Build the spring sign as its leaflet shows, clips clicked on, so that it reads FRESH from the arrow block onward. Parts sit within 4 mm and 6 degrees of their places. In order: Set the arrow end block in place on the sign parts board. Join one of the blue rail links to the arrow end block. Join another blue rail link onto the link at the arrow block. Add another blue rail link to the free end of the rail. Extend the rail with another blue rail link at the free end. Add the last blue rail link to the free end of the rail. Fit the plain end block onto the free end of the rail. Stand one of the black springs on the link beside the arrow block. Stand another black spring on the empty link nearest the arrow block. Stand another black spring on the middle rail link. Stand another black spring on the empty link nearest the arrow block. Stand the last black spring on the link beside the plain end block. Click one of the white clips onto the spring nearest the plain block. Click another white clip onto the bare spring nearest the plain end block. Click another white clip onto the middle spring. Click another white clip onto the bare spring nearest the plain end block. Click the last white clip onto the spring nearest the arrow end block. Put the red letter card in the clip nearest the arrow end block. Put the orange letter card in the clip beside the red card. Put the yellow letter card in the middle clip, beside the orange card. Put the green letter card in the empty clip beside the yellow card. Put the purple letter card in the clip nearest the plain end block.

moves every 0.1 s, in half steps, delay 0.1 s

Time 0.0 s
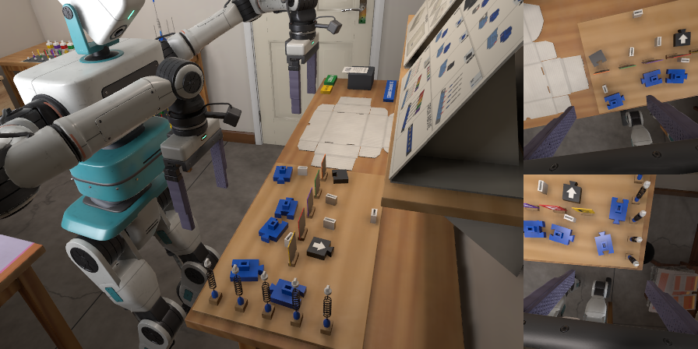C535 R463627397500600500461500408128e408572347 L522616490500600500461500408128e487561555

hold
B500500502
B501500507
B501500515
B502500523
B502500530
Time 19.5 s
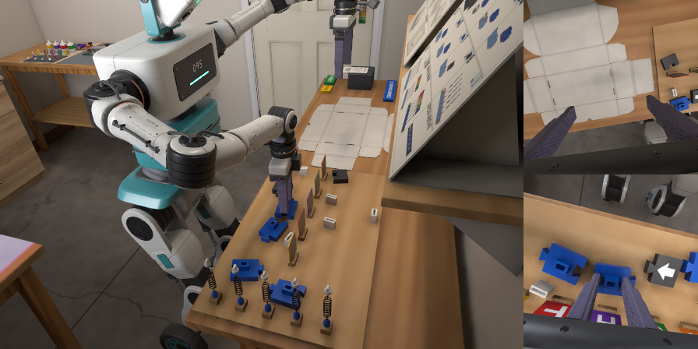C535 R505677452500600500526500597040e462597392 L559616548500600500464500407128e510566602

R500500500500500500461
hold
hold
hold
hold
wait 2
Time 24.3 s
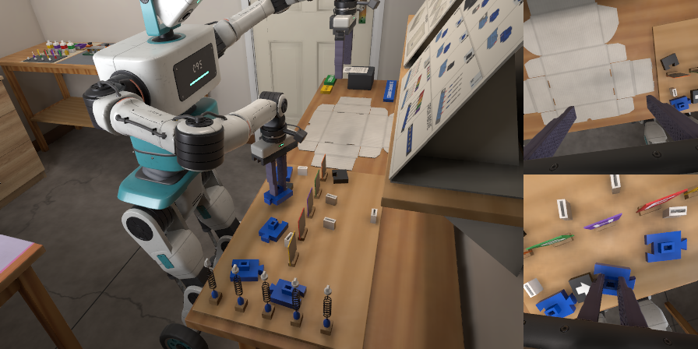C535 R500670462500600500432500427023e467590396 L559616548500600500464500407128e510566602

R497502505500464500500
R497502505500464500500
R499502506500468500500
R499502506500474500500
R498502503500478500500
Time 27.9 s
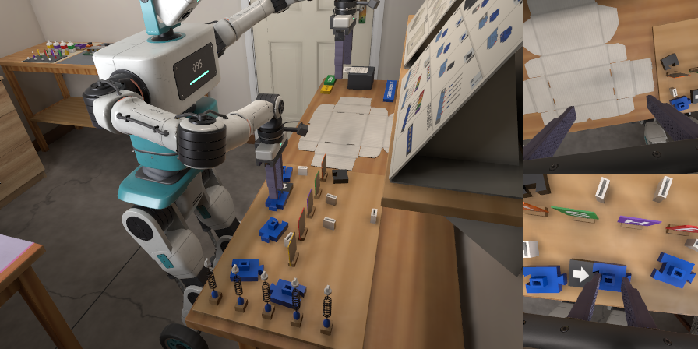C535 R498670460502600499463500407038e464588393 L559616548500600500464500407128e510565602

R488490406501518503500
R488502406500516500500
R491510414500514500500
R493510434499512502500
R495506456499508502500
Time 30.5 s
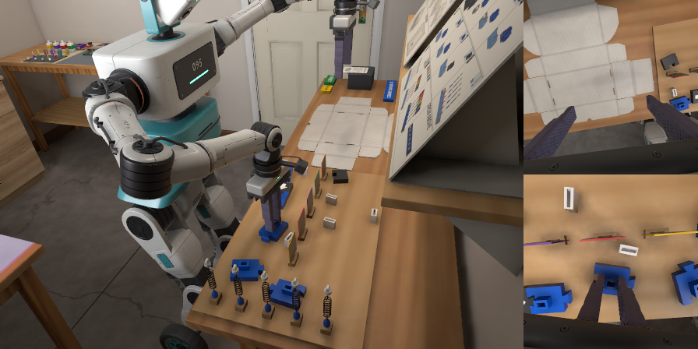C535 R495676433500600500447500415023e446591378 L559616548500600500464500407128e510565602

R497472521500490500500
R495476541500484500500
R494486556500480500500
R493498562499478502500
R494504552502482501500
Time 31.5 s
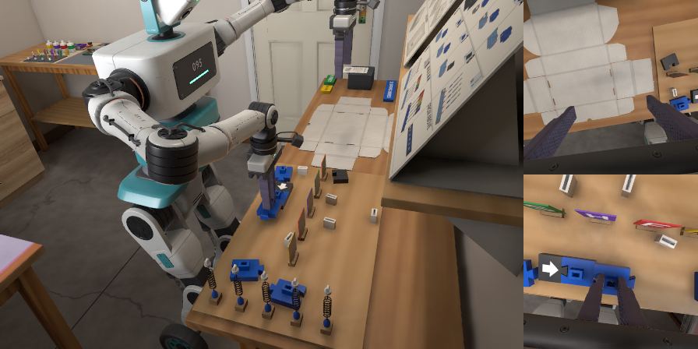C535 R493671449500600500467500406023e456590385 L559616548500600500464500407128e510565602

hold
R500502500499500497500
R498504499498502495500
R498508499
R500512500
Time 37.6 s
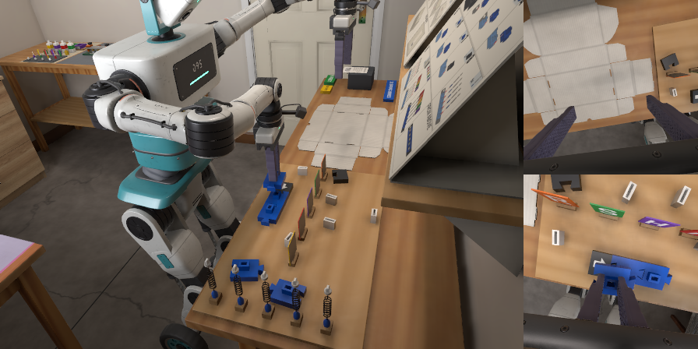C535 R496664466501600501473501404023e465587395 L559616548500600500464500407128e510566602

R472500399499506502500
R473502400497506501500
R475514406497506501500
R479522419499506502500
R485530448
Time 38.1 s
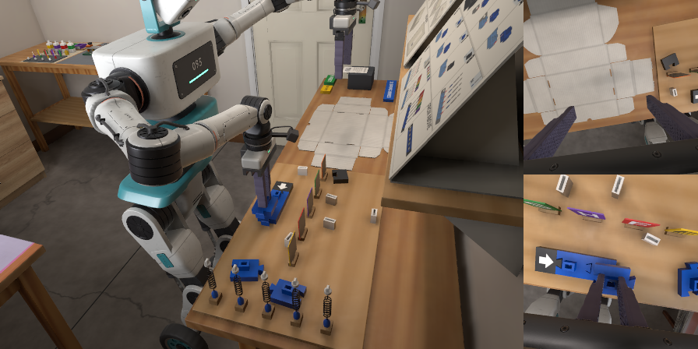C535 R489666439500600500468500405023e444587377 L559616548500600500464500407128e510565603

R494530474498502499500
R499520490
hold
hold
hold
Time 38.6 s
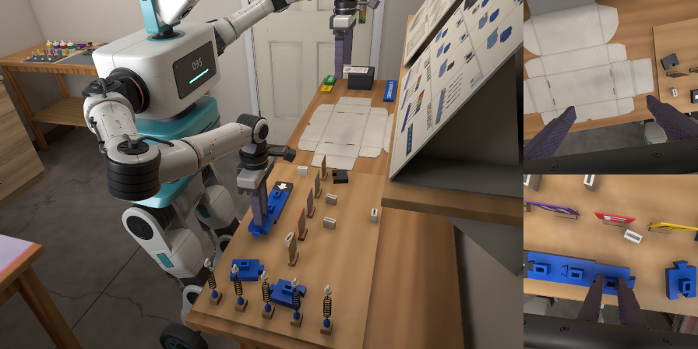C535 R488671434500600500467500406023e442589376 L559616548500600500464500407128e510565603

hold
R500500500
R500504500499500497500
R497510501
R497512501
R500516500
R500518500
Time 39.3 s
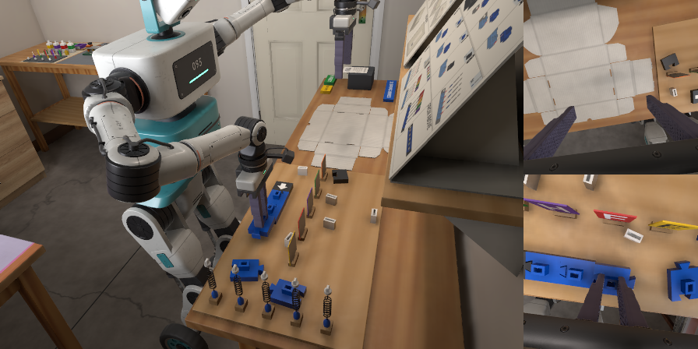C535 R488674434502600499467500406023e442591376 L559616548500600500464500407128e510565603

R502516501
R501510503
R501504503
hold
hold
R500502500501500498515
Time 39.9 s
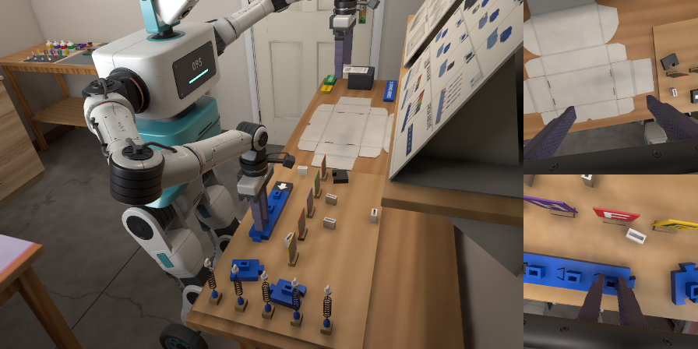C535 R488676434501600499467500406023e442592376 L559616548500600500464500407128e510565602

hold
hold
hold
hold
R500500500
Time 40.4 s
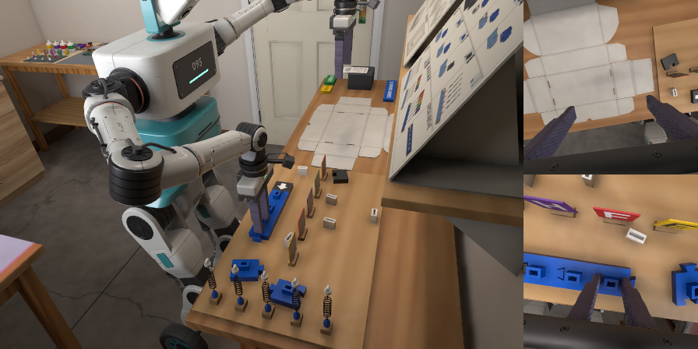C535 R488677434502600500467501406038e442592376 L559616548500600500464500407128e510565603

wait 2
R500486500
R498472495499498502500
R495460481499492502500
R488458464500488500496
R481470439500486500500
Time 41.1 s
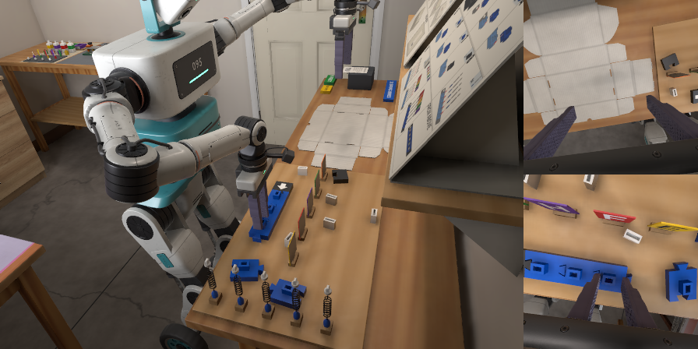C535 R487670431502600499471500404038e437588374 L559616548500600500464500407128e510565603

R478484421499484502500
R474496415499482502500
R474506412499482502500
R475510417499484502500
R478508428499486502500
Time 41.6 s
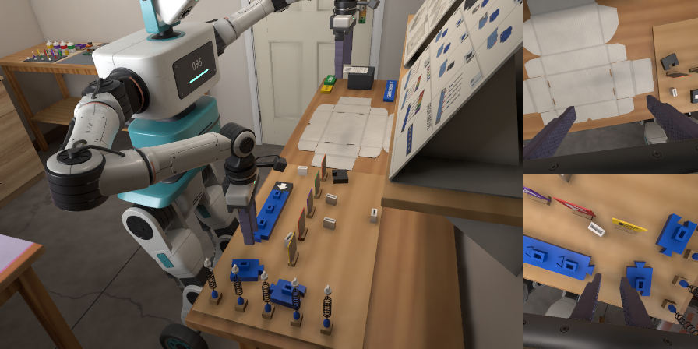C535 R480668409501600500486500401034e416588368 L559616548500600500464500407128e510565603

R484506447499488502500
R489504466499492502500
R495502484
R498502495
hold
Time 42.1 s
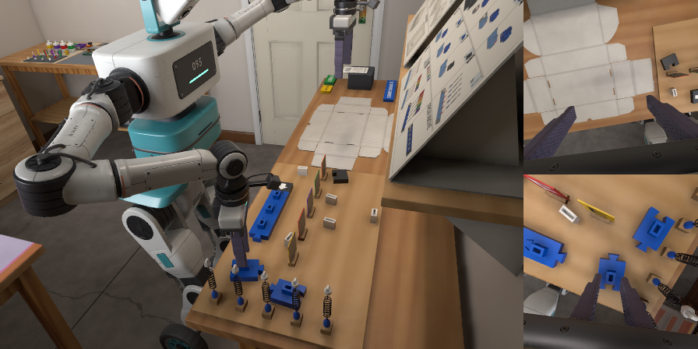C535 R477669398500600500494500400034e410588368 L559616548500600500464500407128e510565603

hold
R502512501e505496498
R501524503
R502530501498498499500
R500530500
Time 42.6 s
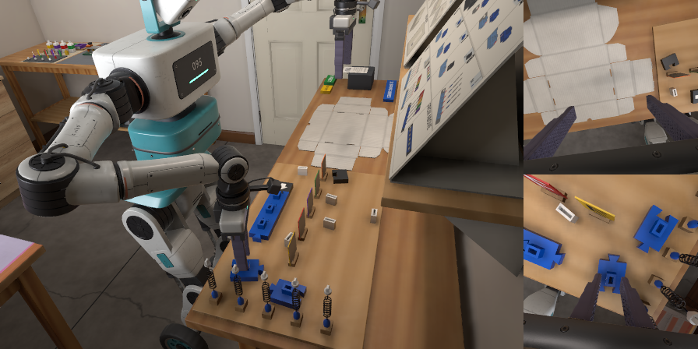C535 R478673399500600499494499400034e411589368 L559616548500600500464500407128e510565603

R500520500500500500500
R501510498
R500504500
hold
hold
R500500500500500500466
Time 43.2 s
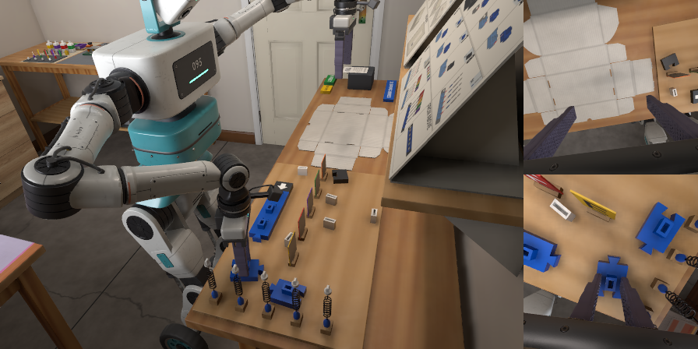C535 R477676399500600499494499400034e412590368 L559616548500600500464500407128e510565602

hold
hold
hold
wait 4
R500490500500504500500
R500480500500508500500
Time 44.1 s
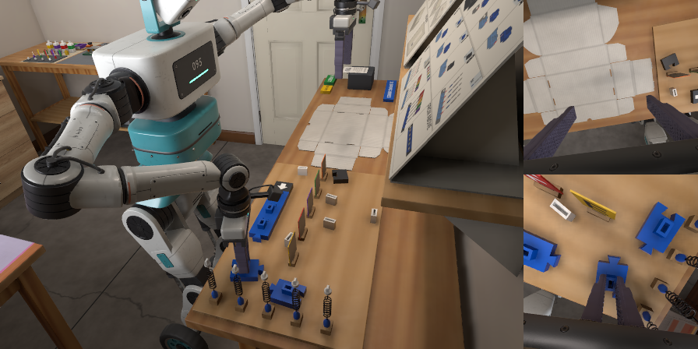C535 R477676399500600499494499400017e412589368 L559616548500600500464500407128e510565603

R502478501500516500500
R501482503500526500500
R502486505500532500500
R501486507500536500500
R501486510500536500500
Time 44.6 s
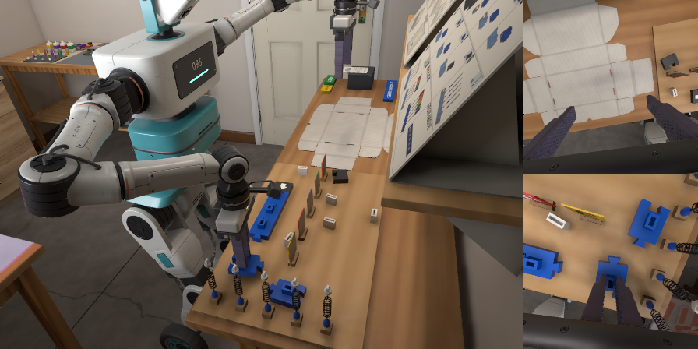C535 R478671399500600499472499404017e411588368 L559616548500600500464500407128e510565603

R503488511500534500500
R505492512500536500500
R504494514500536500500
R503494515500536500500e510494499
R503496515500536500500e512492500
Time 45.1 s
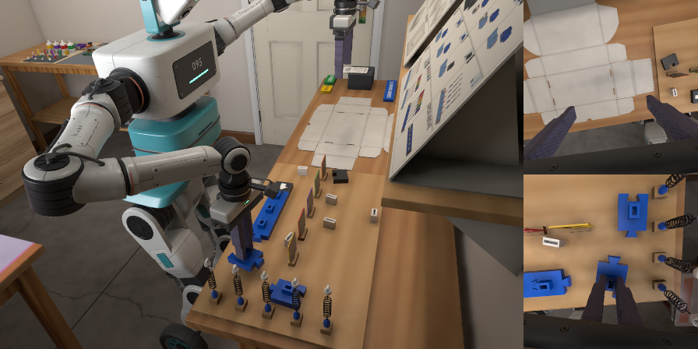C535 R478669403500600499441499419017e414588368 L559616548500600500464500407128e510565602

R503498515502534501500
R505500516503534499500
R505500516501536498500
R503500515500536500500
R503500515500536500500
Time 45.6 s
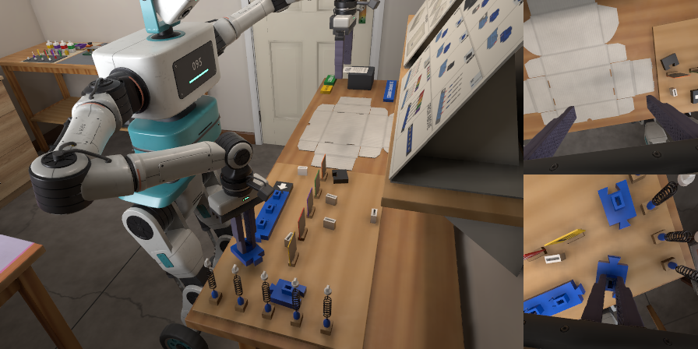C535 R479668407500600500417500444017e417588368 L559616548500600500464500407128e510565603

R505502516500536500500
R505502516500536500500
R504504514500536500500
R504504514500536500500
R503502515500536500500
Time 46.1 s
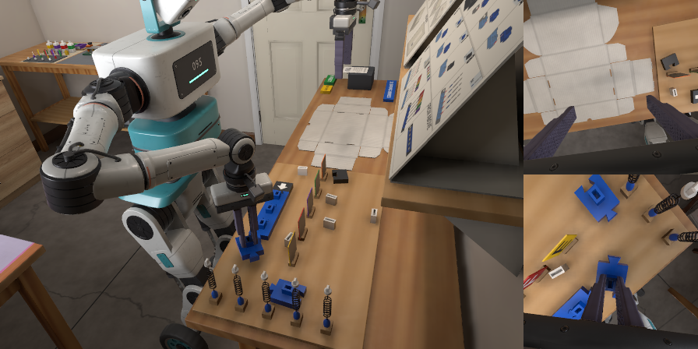C535 R480669411499600500403499477017e421589369 L559616548500600500464500407128e510565603

R503502515500534500500
R505504516500534500500e515494502
R505504516500536500500e514498503
R504504514500536500500e512500502
R504506514500534500500e514500503
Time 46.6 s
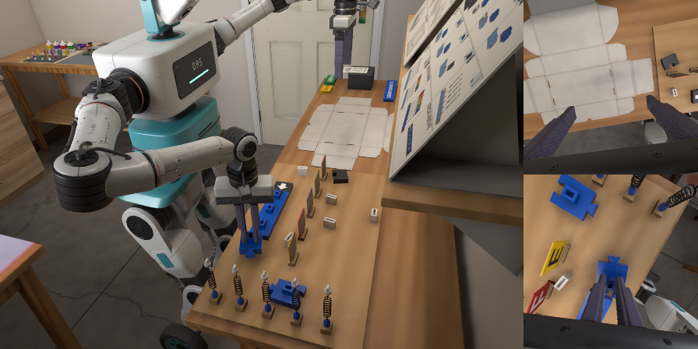C535 R482670416499600500401499511017e425589370 L559615548500600500464500407128e510564603

R502504513500530500500e511508504
R503500511501522498500e504502500
R501502507501516498500e503500502
R500500504500508500500
hold
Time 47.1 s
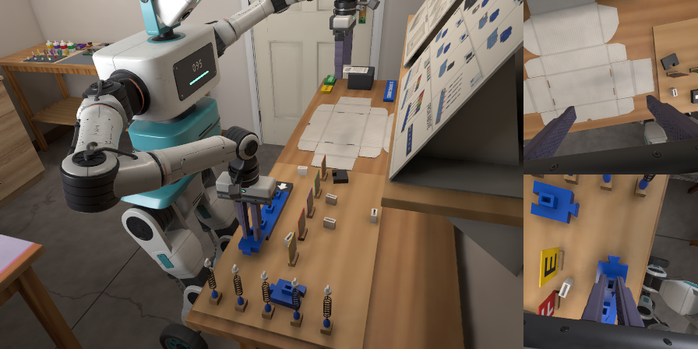C535 R482671418500600500406500533017e426589370 L559615548500600500464500407128e510565602

hold
hold
R501502498500502500500
R501504498
R500508500
R501512503
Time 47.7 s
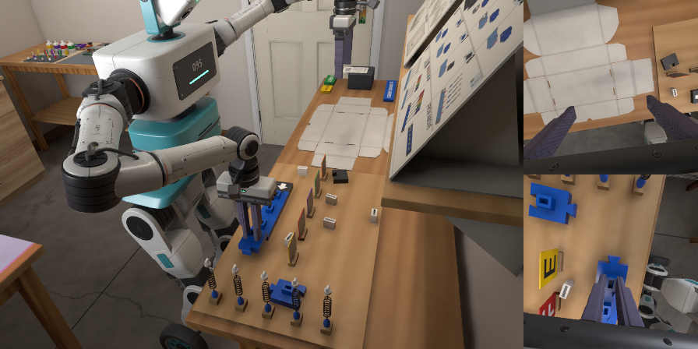C535 R482672418500600500406500534017e427590370 L559616548500600500464500407128e510565602

R500516500
R500518500
R500516500
R501510503501500498500
R501504503
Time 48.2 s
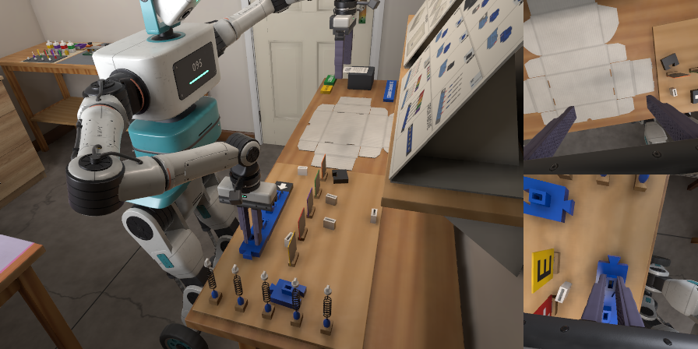C535 R482676419500600500406500534017e427592371 L559616548500600500464500407128e510565602

hold
hold
R500500500500500500515
hold
hold
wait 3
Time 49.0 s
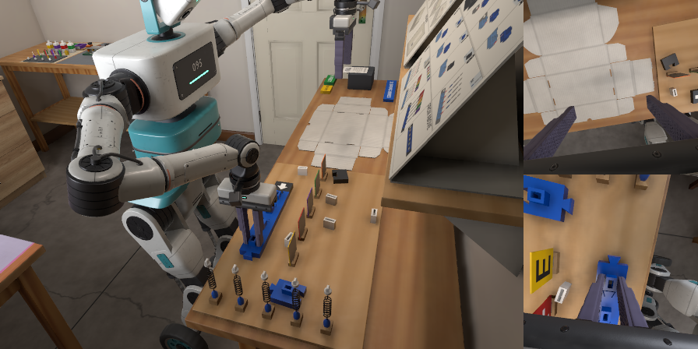C535 R482676419500600500406500534032e427592371 L559616548500600500464500407128e510565602

hold
hold
R500486500
R501468498
R507448488500502500500
R512436475500504500508
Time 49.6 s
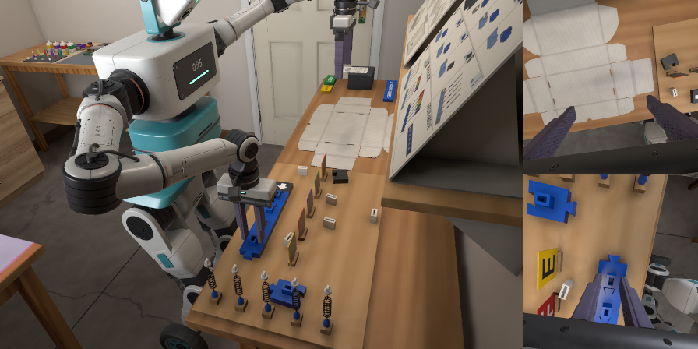C535 R483670418500600500406500534032e426589370 L559616548500600500464500407128e510565602

R523442455
R533458436499504502500
R538478423
R542494416500504500500
R543506412500504500500e508494502
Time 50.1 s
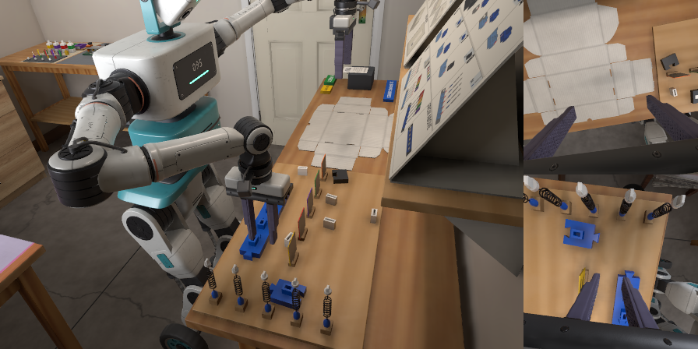C535 R492660400500600501407499538040e424586370 L559616548500600500464500407128e510565602

R543512412498504499500e512498502
R539522421
R533534433498502499500
R522536457498502499500
R512532479498502499500
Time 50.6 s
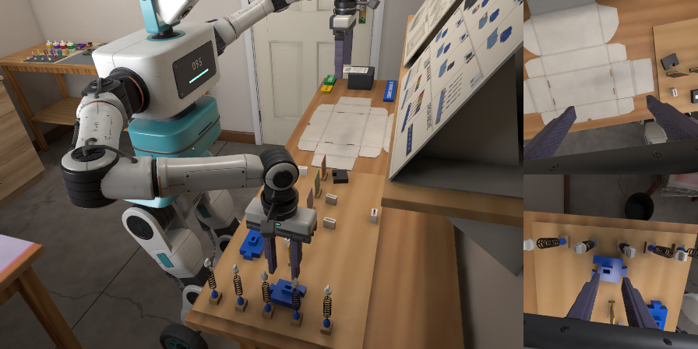C535 R502667381499600501408499540040e428588371 L559616548500600500464500407128e510565603

R504520493
hold
hold
hold
R500512500
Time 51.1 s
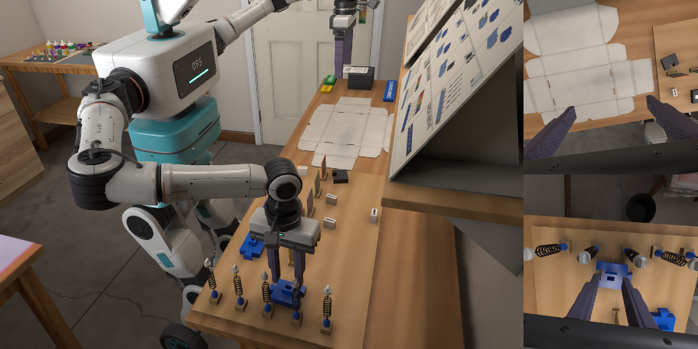C535 R502669380500600500409500541040e429589371 L559616548500600500464500407128e510565603

R500524500
R501530503
R502528501
R500522500
R500512500
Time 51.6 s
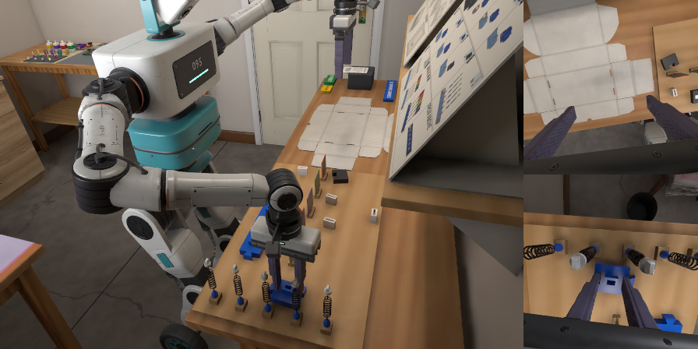C535 R502676380500600500409500541040e430592371 L559616548500600500464500407128e510565603

hold
hold
R498500499500500500460
hold
R500500500
hold
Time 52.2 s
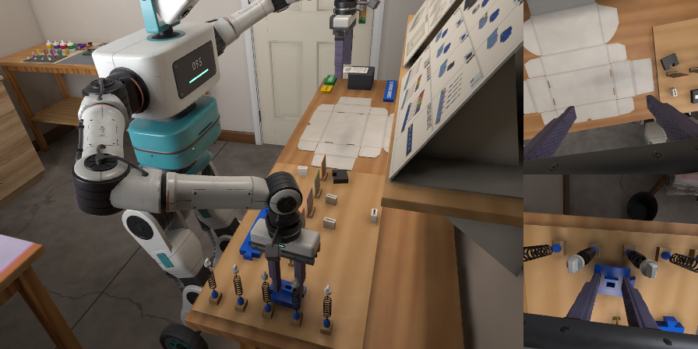C535 R502677380500600500409500541030e429592371 L559616548500600500464500407128e510565603

hold
hold
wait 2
R499488502500496500500
R499476502500492500500
R496472503500482500500
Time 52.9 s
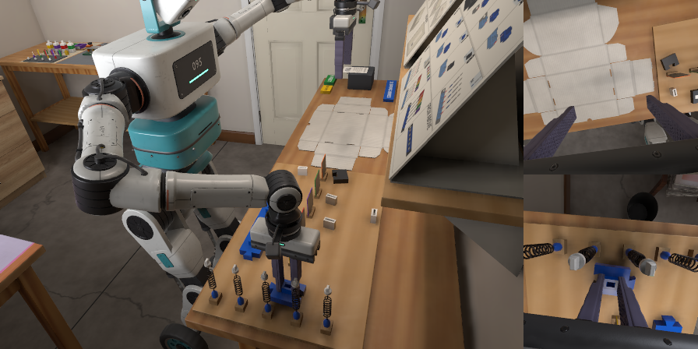C535 R502674380500600500407500538023e429591371 L559616548500600500464500407128e510565603

R494474506500470500500
R490476510500466500500
R486478513500464500500
R481484517500462500500
R479492521499462502500
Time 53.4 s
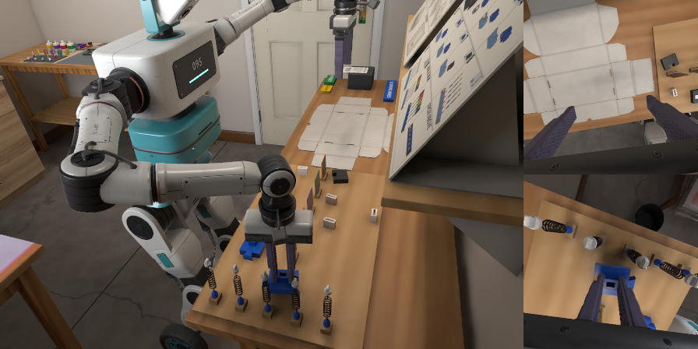C535 R499668383501600500400501506023e425589370 L559616548500600500464500407128e510565603

R478496520499464502500
R478496520502464501500e484492496
R479498521502464501500e484490496
R479500521500464500500
R477504521500462500500
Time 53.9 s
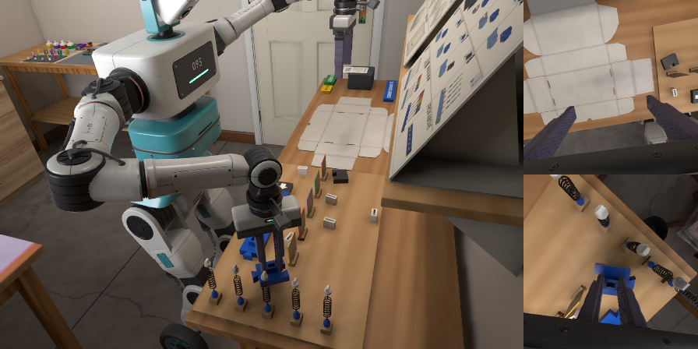C535 R493667389500600499404500471023e421588369 L559616548500600500464500407128e510565603

R478504520502462501500
R478504520502464501500
R479504521500464500500
R479506521500464500500
R478506520499464502500
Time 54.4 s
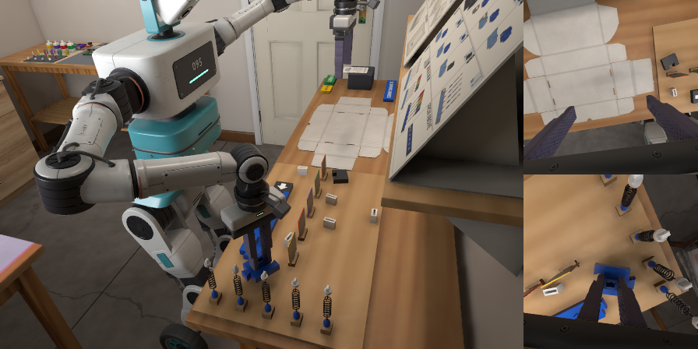C535 R486669394500600500421500439023e417588368 L559616548500600500464500407128e510565602

R478506520500462500500
R479506521500462500500
R479506521500464500500
R479504521500464500500
R479504521502466501500
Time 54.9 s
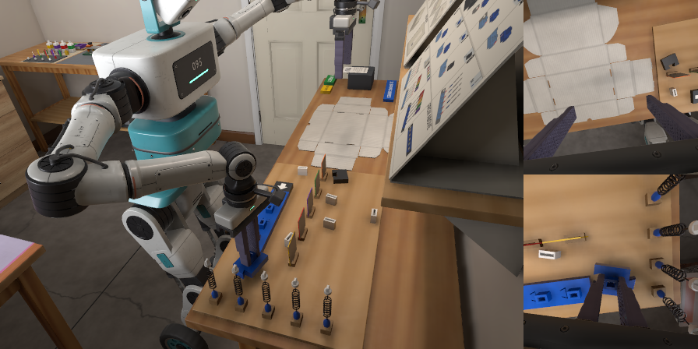C535 R480670400501600500448500415023e413589368 L559616548500600500464500407128e510565602

R480504519502468501500
R486504513500476500500
R491504509500484500500
R494502506500492500500
hold
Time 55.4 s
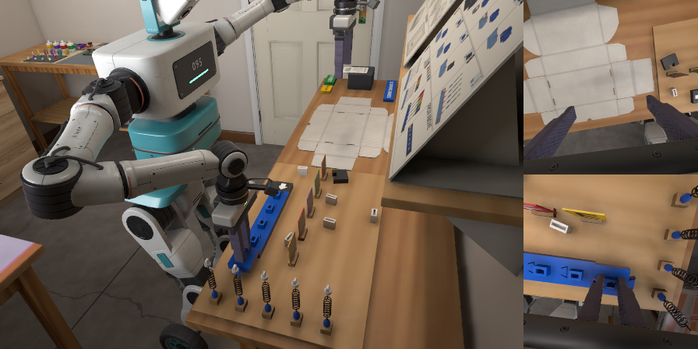C535 R477671403500600500466500406023e412590368 L559616548500600500464500407128e510565602

hold
hold
R501500498498498499500
R500504500
R500508500
R500512500
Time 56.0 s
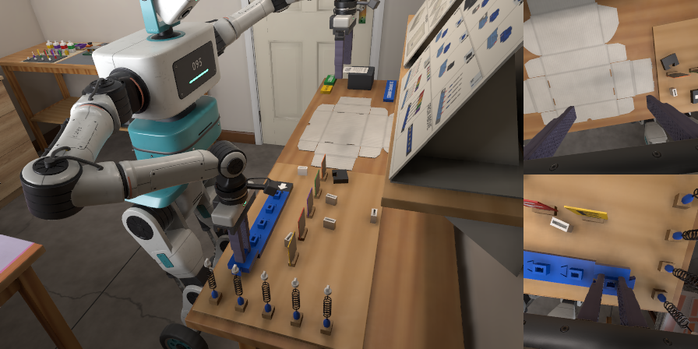C535 R477672403501600499467500406023e412590368 L559616548500600500464500407128e510565602

R500518500501500498500
R499520502e500500500
R499514502
R502508501
hold
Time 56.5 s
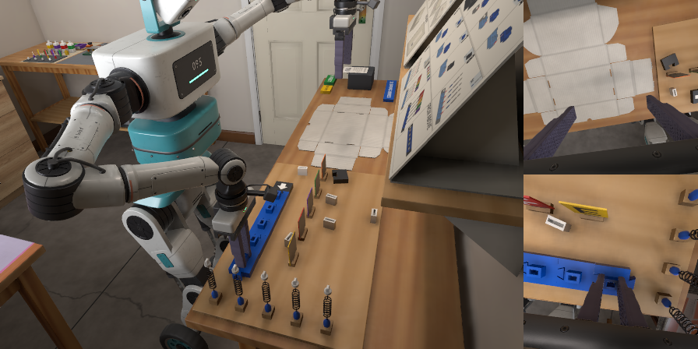C535 R477676404502600500467500406023e412590368 L559616548500600500464500407128e510565603

R501502503
hold
hold
R500502500500500500515
hold
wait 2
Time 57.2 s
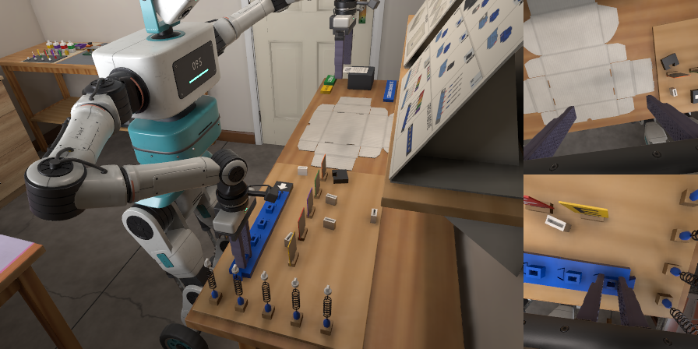C535 R477677404501600500467500406038e413591368 L559616548500600500464500407128e510565603

hold
hold
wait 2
R501482503
R505462507498498499532
R523450524499496497500
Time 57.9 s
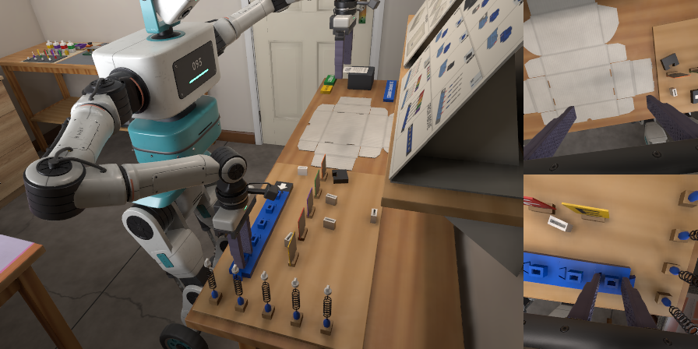C535 R477673404502600499468500405038e413590368 L559616548500600500464500407128e510565603

R543446547499496497500
R557456566497494496500
R567470577498492495500e596484521 Le500500500
R570482580498492495500
R571488581500494496500
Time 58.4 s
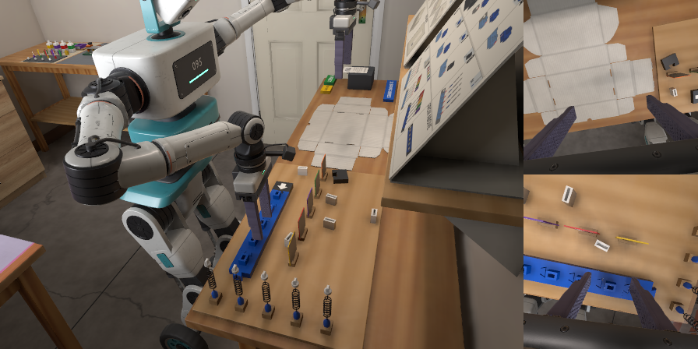C535 R493662422506600498474499404070e435586373 L559616548500600500464500407128e510565602

R570490583500494496500
R570488583498492495500
R570488583499492493500
R573488582501494494500
R571490581501494494500e572490568
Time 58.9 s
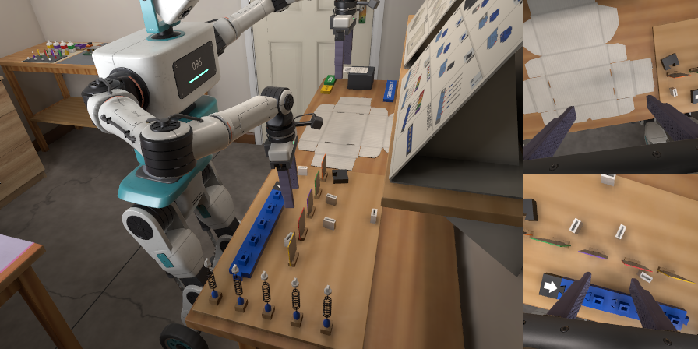C535 R513659446510599497480500402070e460585389 L559616548500600500464500407128e510565602

R570490583499492493500
R571488581499492493500
R573488582499492493500
R573496582499492493500
R571502581499494493500
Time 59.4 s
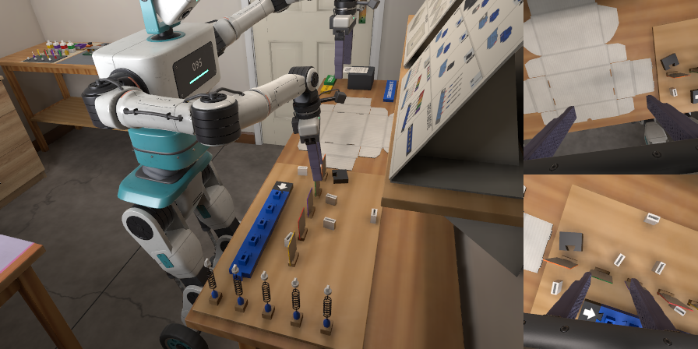C535 R533657469515599497487499401070e477584412 L559615548500600500464500407128e510565602

R569514578501494494500
R565526573501492494500
R552546559498492495500
R540560543498494495500
R524558523501496494500
